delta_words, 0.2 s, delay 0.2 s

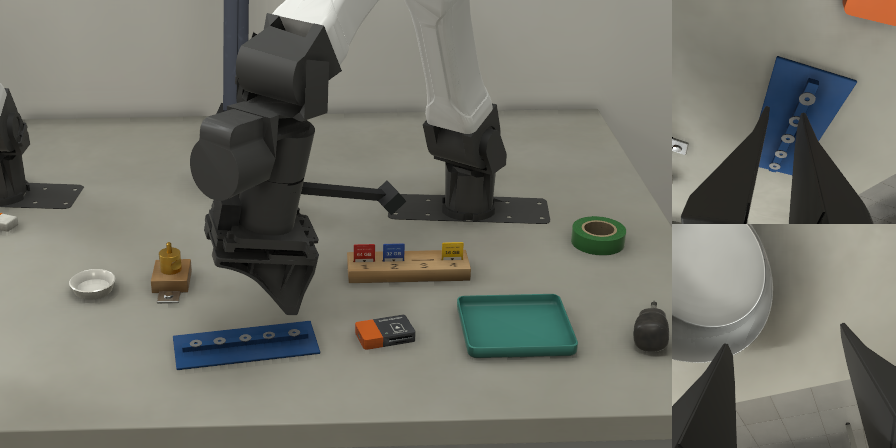R -460 522 964, -1 100 3, 100 1 -6, 75. L -51 597 973, -22 98 2, 25 7 -96, 21. Camera 639, 0 47 88, 100 1 0

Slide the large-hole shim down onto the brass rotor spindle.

L left 15 down 5 near 11 tipnear 4 cw 3 tipleft 2
